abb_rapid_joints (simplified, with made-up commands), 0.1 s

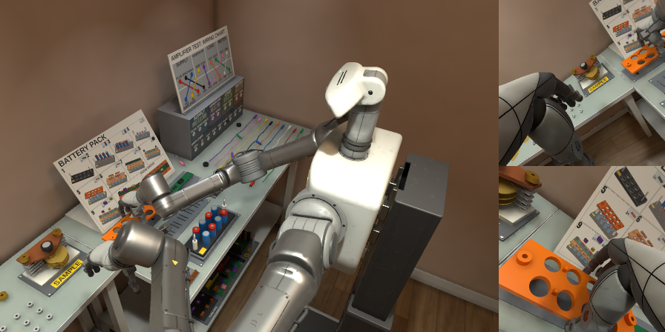R joints 56 2 -61 71 12 -82 75, 698 124 56, 2 0 -100, 100 -6 2, 49, tips 11 7 134, 16 97 136, 7 47 74, -11 44 65. L joints -15 97 6 144 53 -58 64, 464 402 247, 0 0 -100, -100 0 0, 104, tips 9 10 133, 25 -112 135, 7 -113 135, -11 -113 131. Torso joints 753. Base. Camera -19 739 1013, 33 -71 -62, -89 -46 5
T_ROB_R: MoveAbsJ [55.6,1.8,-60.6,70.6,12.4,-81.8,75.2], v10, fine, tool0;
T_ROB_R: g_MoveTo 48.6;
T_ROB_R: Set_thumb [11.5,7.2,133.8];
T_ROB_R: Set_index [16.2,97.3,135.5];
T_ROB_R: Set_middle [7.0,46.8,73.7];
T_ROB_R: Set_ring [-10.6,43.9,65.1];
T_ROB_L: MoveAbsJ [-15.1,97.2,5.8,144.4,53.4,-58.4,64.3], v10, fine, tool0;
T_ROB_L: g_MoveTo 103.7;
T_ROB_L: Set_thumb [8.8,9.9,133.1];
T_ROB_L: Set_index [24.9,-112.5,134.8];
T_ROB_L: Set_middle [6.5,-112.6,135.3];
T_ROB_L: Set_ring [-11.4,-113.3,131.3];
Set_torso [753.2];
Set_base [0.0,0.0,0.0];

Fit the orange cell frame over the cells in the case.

T_ROB_R: MoveAbsJ [53.5,5.5,-59.4,83.6,12.2,-90.9,75.4], v600, fine, tool0;
T_ROB_R: g_MoveTo 33.6;
T_ROB_R: Set_thumb [12.4,30.5,131.7];
T_ROB_R: Set_index [17.2,73.3,134.5];
T_ROB_R: Set_middle [7.0,46.8,70.7];
T_ROB_R: Set_ring [-10.6,44.9,62.1];
T_ROB_L: MoveAbsJ [-15.1,97.2,6.0,144.5,53.5,-58.5,64.3], v10, fine, tool0;
Set_base [-0.1,0.1,0.0];
